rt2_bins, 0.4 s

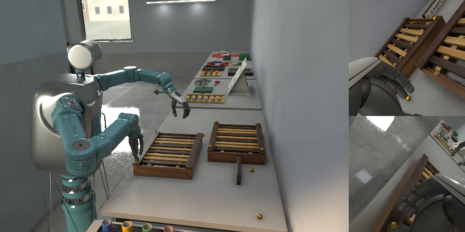R 344 -161 93, 1 0 -100, 26 97 0, 26, tips 15 26 125, 24 67 126, 6 67 125. L 567 213 138, 0 0 -100, -87 49 0, 39, tips 15 -20 125, 24 -73 126, 6 -74 126. Base. Camera 468 -1385 686, 4 94 -33, 100 -5 -4

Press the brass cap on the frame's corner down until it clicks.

0 130 135 124 128 128 128 186 128 128 128 128 128 128 128 128 128 128 128 128 128 128 128 151 128 128 128 128 128 128 128 128 128 128 128 128
